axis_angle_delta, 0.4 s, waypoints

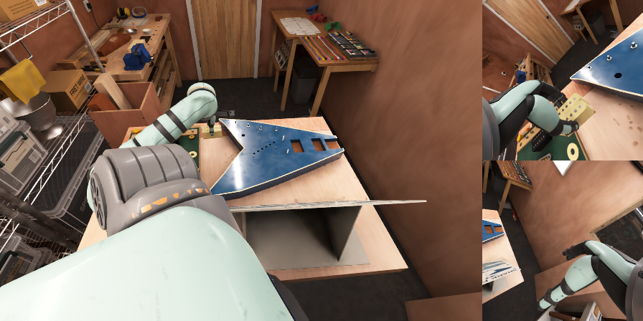R 340 38 573, 0 0 -100, 100 0 0, 81, tips 13 -10 103, 18 89 104, 3 90 105. L 224 629 119, 0 0 -100, -35 -94 0, 33, tips 13 -14 104, 20 -59 105, 5 -59 105. Base. Head 60 49. Camera 31 71 604, 32 57 -75, 87 -50 0

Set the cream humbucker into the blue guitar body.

right position: 0.0 0.0 0.0; rotation: 0.33 0.94 0.01 0.1
left position: 9.6 -5.5 -0.1; rotation: -0.01 0.00 -1.00 25.1; gripper: 1.8; thumb: 0.2 -2.1 -0.4; index: -0.2 1.1 -0.3; middle: 0.0 1.1 -0.3
base: 0.0 0.0 0.0
head: -0.1 -0.1
